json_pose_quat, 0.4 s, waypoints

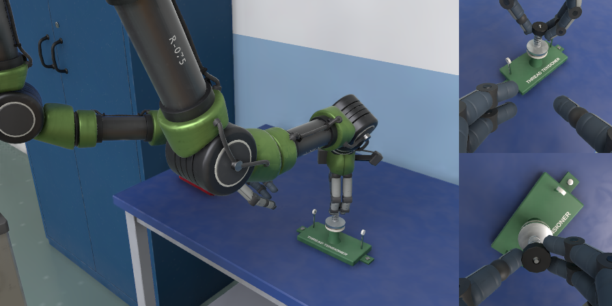R 591 -153 108, -2 -1 -100, -65 -76 2, 18, tips 0 -19 144, 12 16 145, -12 17 145. L 479 -57 130, 60 -51 -62, -65 -76 0, 34, tips 0 26 145, 12 -25 147, -12 -25 147. Base. Camera -198 -751 708, 57 69 -44, 76 -65 -3
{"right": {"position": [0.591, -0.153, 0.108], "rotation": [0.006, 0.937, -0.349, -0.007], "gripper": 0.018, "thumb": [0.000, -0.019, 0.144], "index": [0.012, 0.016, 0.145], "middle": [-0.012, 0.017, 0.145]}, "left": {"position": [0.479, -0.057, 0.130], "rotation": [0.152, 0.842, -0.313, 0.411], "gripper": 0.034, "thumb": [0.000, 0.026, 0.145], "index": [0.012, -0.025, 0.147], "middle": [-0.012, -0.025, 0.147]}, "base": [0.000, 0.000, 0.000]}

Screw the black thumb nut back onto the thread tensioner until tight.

{"right": {"position": [0.593, -0.154, 0.109], "rotation": [-0.002, 0.848, -0.530, 0.001], "gripper": 0.022, "thumb": [0.000, -0.021, 0.144], "index": [0.012, 0.018, 0.145], "middle": [-0.012, 0.020, 0.145]}, "left": {"position": [0.480, -0.057, 0.130]}}
